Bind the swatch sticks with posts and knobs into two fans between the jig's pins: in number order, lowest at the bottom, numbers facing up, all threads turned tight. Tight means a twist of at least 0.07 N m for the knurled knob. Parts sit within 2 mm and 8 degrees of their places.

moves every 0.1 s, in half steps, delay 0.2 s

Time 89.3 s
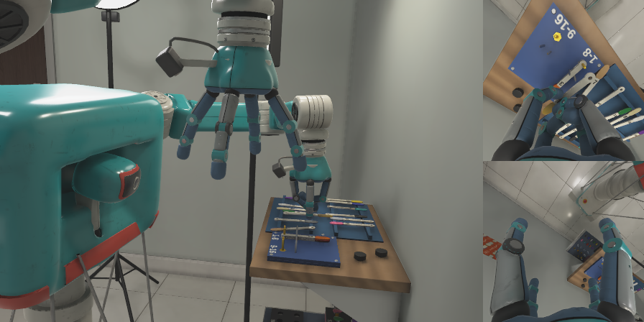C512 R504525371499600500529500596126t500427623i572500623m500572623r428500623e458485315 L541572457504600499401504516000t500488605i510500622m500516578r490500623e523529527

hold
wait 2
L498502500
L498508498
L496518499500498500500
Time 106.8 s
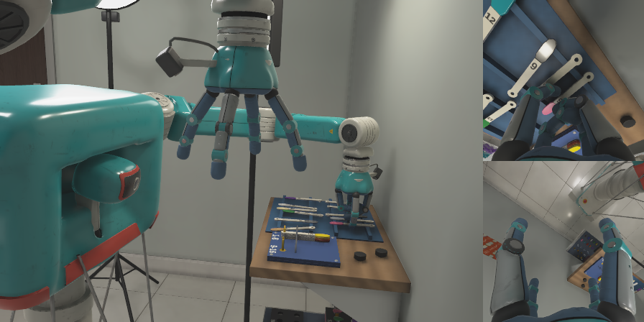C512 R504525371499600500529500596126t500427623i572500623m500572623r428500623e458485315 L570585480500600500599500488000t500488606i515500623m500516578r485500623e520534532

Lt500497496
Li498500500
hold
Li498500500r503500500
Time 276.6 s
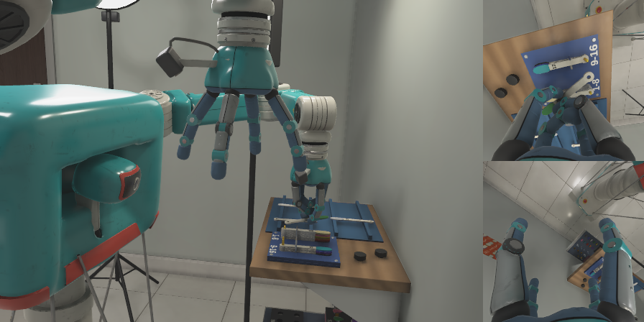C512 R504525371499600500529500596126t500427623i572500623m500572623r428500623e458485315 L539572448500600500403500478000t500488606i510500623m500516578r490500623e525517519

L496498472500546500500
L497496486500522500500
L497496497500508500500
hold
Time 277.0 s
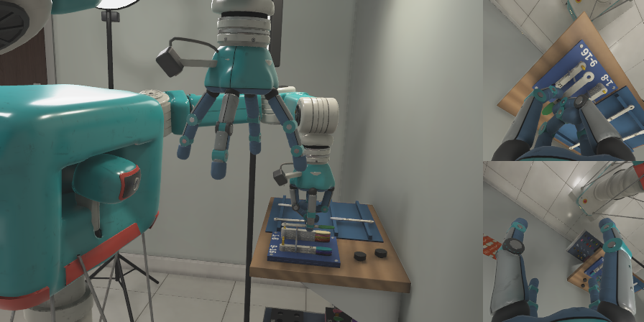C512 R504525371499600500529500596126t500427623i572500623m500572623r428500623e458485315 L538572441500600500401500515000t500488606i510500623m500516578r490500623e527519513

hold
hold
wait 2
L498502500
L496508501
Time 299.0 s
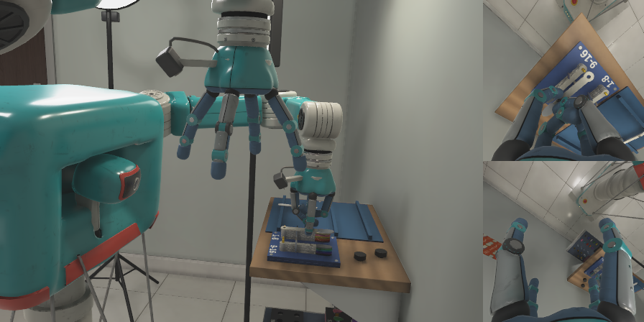C512 R504524371499600500529500596126t500427623i572500623m500572623r428500623e458485315 L538576441496600501401496515000t500488606i510500623m500516578r489500622e527521512

L498516502
L498514500
L498510500
L498508500
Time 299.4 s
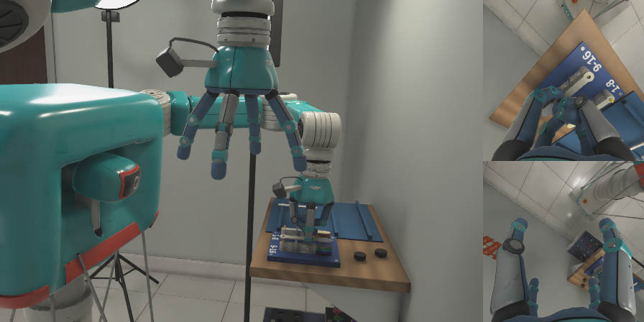C512 R504525371499600500529500596126t500427623i572500623m500572623r428500623e458484315 L538580441496600501401496515000t500488606i510500623m500516578r489500622e527523512

hold
hold
hold
hold
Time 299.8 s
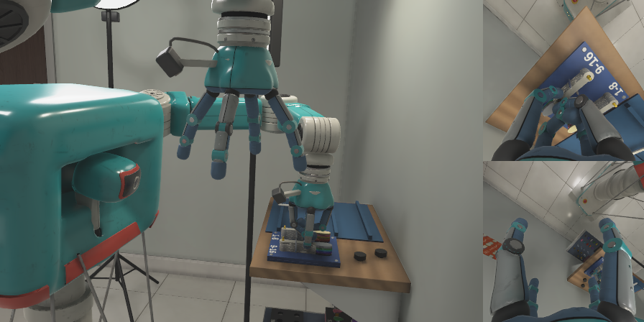C512 R504525371499600500529500596126t500427623i572500623m500572623r428500623e458484315 L538581441497600501401497515000t500488606i510500623m500516578r489500622e527524512

hold
Lt500497497i508500500r492500500
Li509500500r491500500
Li509500499r491500499
Li505500500r496500500
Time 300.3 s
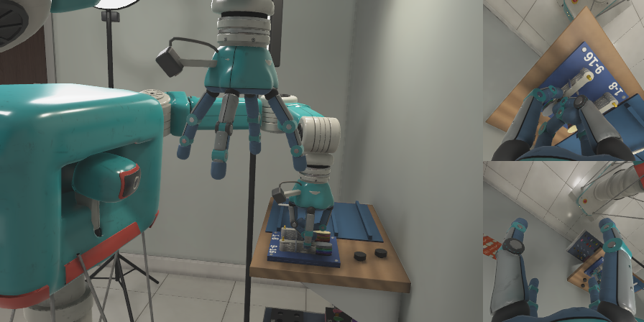C512 R504525371499600500529500596126t500427623i572500623m500572623r428500623e458484315 L538581441497600501401497515000t500488605i514500622m500516578r486500622e527524512

Li500500501r501500501
Li498500501r503500502
Li497500501
Lt500498499
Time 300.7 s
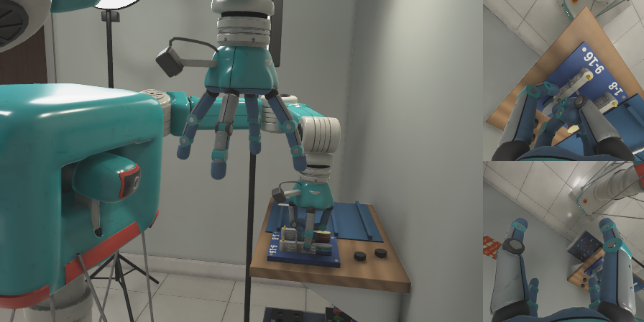C512 R504525371499600500529500596126t500427623i572500623m500572623r428500623e458484315 L538581441497600501401497515000t500488605i517500623m500516578r482500622e527524512

Lr502500500
Lt500498499
Lt500498499
hold
L500496500t500497497
L498486500t500497496
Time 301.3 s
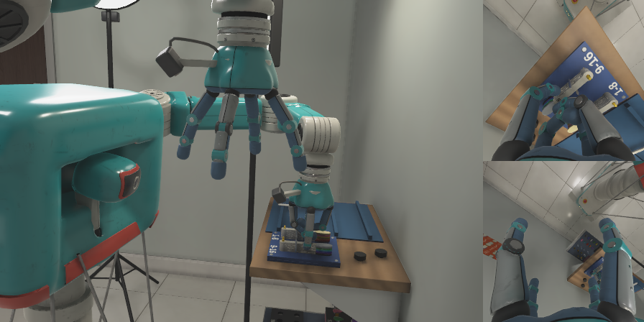C512 R504525371499600500529500596126t500427623i572500623m500572623r428500623e458484315 L538581441497600501401497515000t500489607i515500623m500516578r485500623e527524512

L498472502500498500500
L499464515500482500500
L501464531502462498500
L501476553502434498500
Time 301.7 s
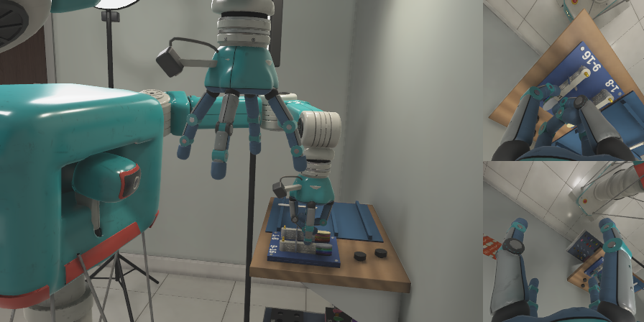C512 R504525371499600500529500596126t500427623i572500623m500572623r428500623e458484315 L538577442497600501401496510000t500488605i515500623m500516578r485500623e527521513

L501488569502412498500
L501496578502404500500
L503498577502400500500
L503498577502400498500t500498499
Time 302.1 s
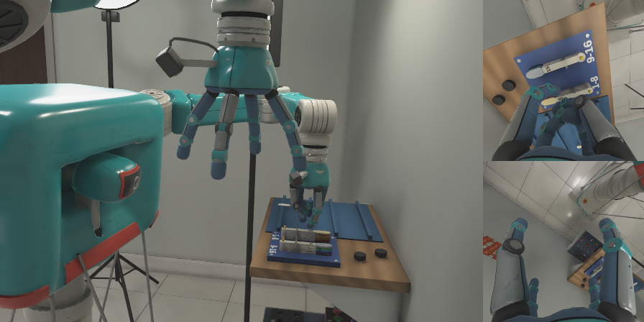C512 R504525371499600500529500596126t500427623i572500623m500572623r428500623e458484315 L539574456498600501412498453000t500488605i515500623m500516578r485500623e523519526

L503496577502400498500e461484566
L503496579500400498500t500498499e458480560
L503498579500400500500t500498499e456484559
L503498577502400500500e455486555
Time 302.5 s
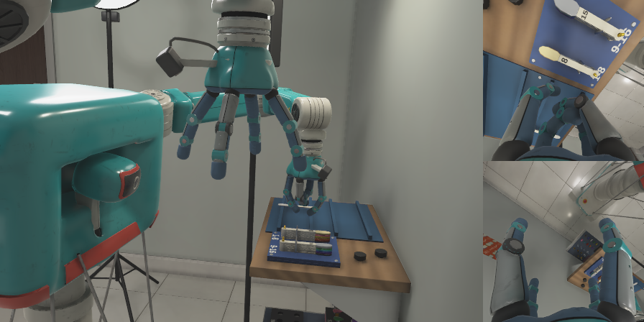C512 R504525371499600500529500596126t500427623i572500623m500572623r428500623e458485315 L540574473499600500467500405000t500488606i515500623m500516578r485500623e514515540

L503496577502400498500t500497497e453484549
L501498578502400498500t500497496e451486548
L503498579500400498500e448484544
L503498577500400498500e451484537
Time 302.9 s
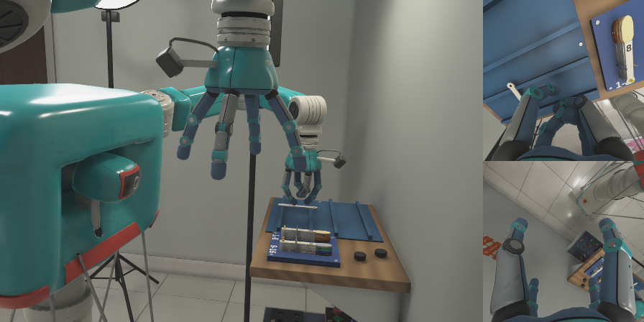C512 R504525371499600500529500596126t500427623i572500623m500572623r428500623e458484315 L541574490499600500541501409000t500488606i515500623m500516578r485500623e504512551

L502498575500402500500e452484533
L503502569500410500500
L503510561500424498500
L500516539500450498500
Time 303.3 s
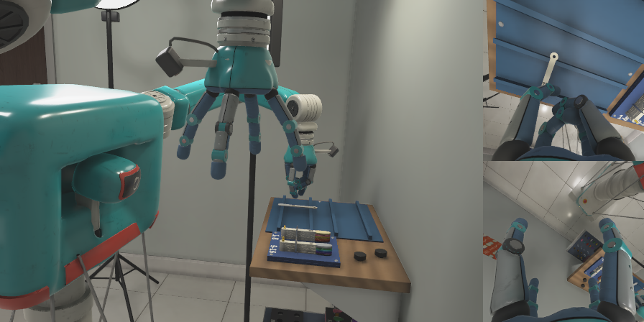C512 R504525371499600500529500596126t500427623i572500623m500572623r428500623e458485315 L542574506500600500591500458000t500488605i515500623m500516578r485500623e494509559

L498518519500478500500
L499510504500494500500t500498499
hold
Lt500498499
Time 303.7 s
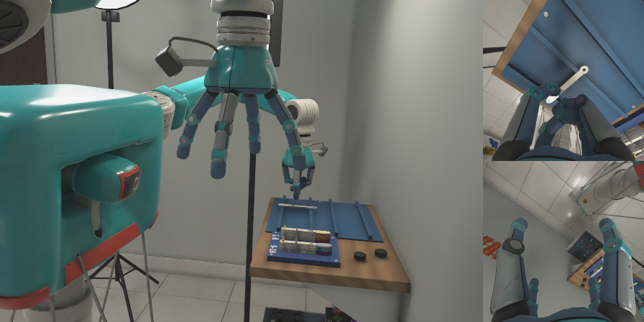C512 R504524371499600500529500596126t500427623i572500623m500572623r428500623e458485315 L542578511500600500598500481000t500488605i515500623m500516578r485500623e491509561

Lt500498499
hold
Lt500497497
Lt500497496
hold
L498498500
L498506500
L498514500
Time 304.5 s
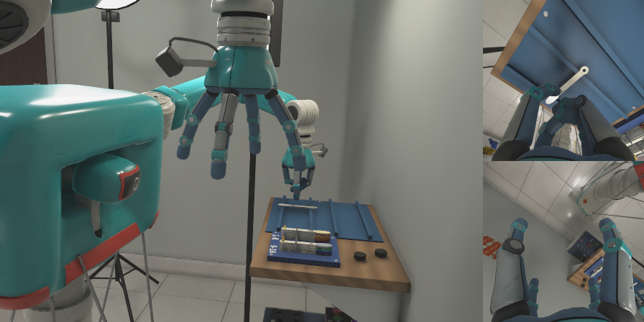C512 R504525371499600500529500596126t500427623i572500623m500572623r428500623e458485315 L542578511500600500598500480000t500488605i515500623m500516578r485500623e491509561

L500522500
L500526500
L498522502
L498514500t500498499
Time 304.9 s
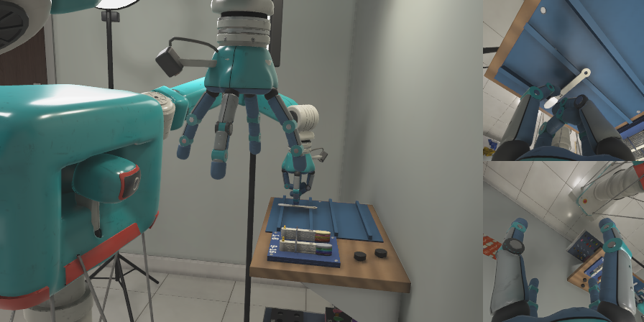C512 R504525371499600500529500596126t500427623i572500623m500572623r428500623e458485315 L542583511500600500598500480000t500488605i515500623m500516578r485500623e492510560

hold
Lt500498499
Lt500498499
hold
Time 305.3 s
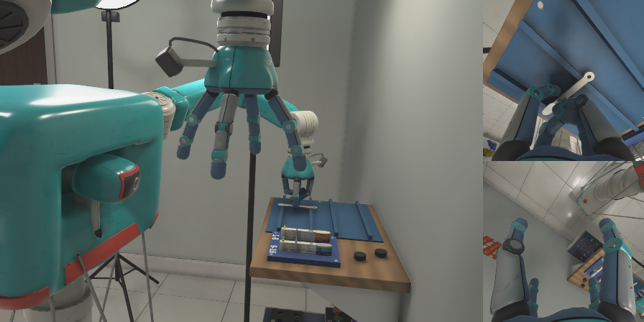C512 R504525371499600500529500596126t500427623i572500623m500572623r428500623e458485315 L542585511500600500598500480000t500488606i515500623m500516578r485500623e492511560

Lt500497497i495500500r505500500
Lt500497496
hold
hold
hold
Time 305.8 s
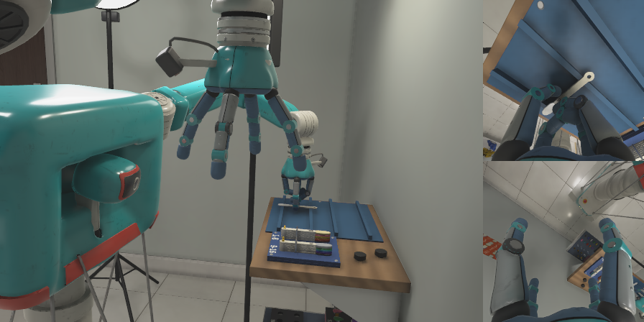C512 R504525371499600500529500596126t500427623i572500623m500572623r428500623e458485315 L542585511500600500598500480000t500488605i512500623m500516578r488500623e492511560

Li497500500r502500500
Li496500499r503500500
Li495500498
Lt500498499r504500499
Li495500497r505500497
Li495500497r505500496
Lt500498499i495500496
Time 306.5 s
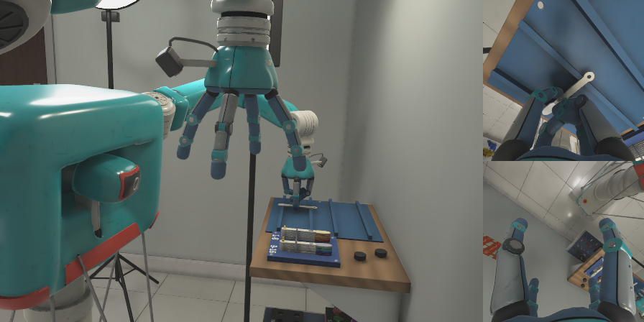C512 R504525371499600500529500596126t500427623i572500623m500572623r428500623e458485315 L542585511500600500598500480000t500488605i510500624m500516578r489500624e492511560

Lr505500496
hold
L500488500
L498476500
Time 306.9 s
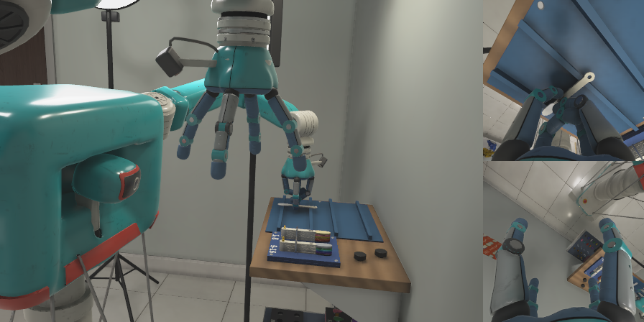C512 R504525371499600500529500596126t500427623i572500623m500572623r428500623e458485315 L542585511500600500598500480000t500489607i510500622m500516578r490500623e492511560

L498460500
L498448498500502500500
L497450488500516500500
L496460474500534502500
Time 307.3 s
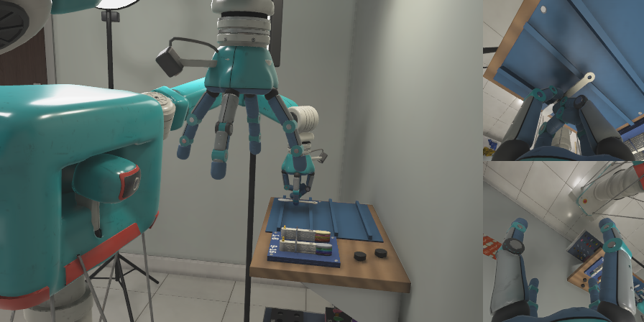C512 R504524371499600500529500596126t500427623i572500623m500572623r428500623e458485315 L542579511500600500598500480000t500488607i510500622m500516578r490500622e491509561

L498476453500558500500
L497490437500580500500
L496496427502592500500e547510469
L496496427502594500500e549508463
